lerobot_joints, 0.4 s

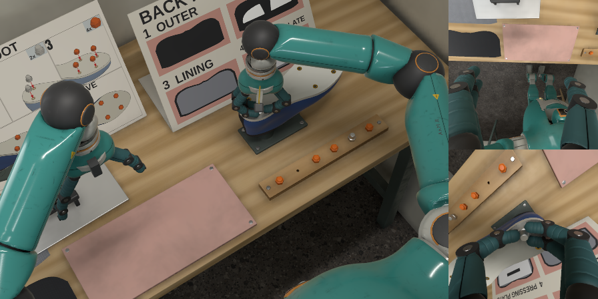R joints 109 58 -65 87 94 -99 -3, 564 -165 138, 0 0 -100, 54 84 0, 7, tips 0 -13 129, 12 10 131, -12 12 131. L joints 137 74 -69 93 -61 116 -32, 455 224 357, 0 0 -100, 0 -100 0, 126, tips 0 75 145, 12 -74 147, -12 -74 147. Torso joints 393. Base. Camera -151 303 1386, 46 -24 -85, -52 -86 -4
{"right_j1.pos": 108.8, "right_j2.pos": 57.5, "right_j3.pos": -64.5, "right_j4.pos": 86.8, "right_j5.pos": 94.0, "right_j6.pos": -99.0, "right_j7.pos": -3.2, "right_grip.pos": 6, "right_thumb_x.pos": 0.0, "right_thumb_y.pos": -13.1, "right_thumb_z.pos": 129.1, "right_index_x.pos": 11.5, "right_index_y.pos": 10.1, "right_index_z.pos": 130.9, "right_middle_x.pos": -11.5, "right_middle_y.pos": 11.9, "right_middle_z.pos": 130.8, "left_j1.pos": 137.4, "left_j2.pos": 74.2, "left_j3.pos": -69.3, "left_j4.pos": 92.9, "left_j5.pos": -61.2, "left_j6.pos": 115.5, "left_j7.pos": -32.4, "left_grip.pos": 100, "left_thumb_x.pos": 0.0, "left_thumb_y.pos": 75.1, "left_thumb_z.pos": 145.4, "left_index_x.pos": 11.5, "left_index_y.pos": -74.1, "left_index_z.pos": 146.5, "left_middle_x.pos": -11.5, "left_middle_y.pos": -74.1, "left_middle_z.pos": 146.5, "t1.pos": 392.7, "forward.pos": 0.0, "left.pos": 0.0, "turn_left.pos": 0.0}

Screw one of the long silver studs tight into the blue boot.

{"right_j1.pos": 109.7, "right_j2.pos": 57.8, "right_j3.pos": -66.4, "right_j4.pos": 86.7, "right_j5.pos": 94.9, "right_j6.pos": -97.8, "right_j7.pos": 50.6, "right_grip.pos": 0, "right_thumb_x.pos": 0.0, "right_thumb_y.pos": -9.4, "right_thumb_z.pos": 127.7, "right_index_x.pos": 11.5, "right_index_y.pos": 5.3, "right_index_z.pos": 127.9, "right_middle_x.pos": -11.5, "right_middle_y.pos": 6.2, "right_middle_z.pos": 127.7, "left_j1.pos": 137.2, "left_j2.pos": 74.2, "left_j3.pos": -69.3, "left_j4.pos": 93.0, "left_j5.pos": -61.3, "left_j6.pos": 115.4, "left_j7.pos": -32.5, "left_grip.pos": 100, "left_thumb_x.pos": 0.0, "left_thumb_y.pos": 75.1, "left_thumb_z.pos": 145.4, "left_index_x.pos": 11.5, "left_index_y.pos": -74.1, "left_index_z.pos": 146.5, "left_middle_x.pos": -11.5, "left_middle_y.pos": -74.1, "left_middle_z.pos": 146.5, "t1.pos": 393.6, "forward.pos": 0.0, "left.pos": 0.0, "turn_left.pos": 0.0}
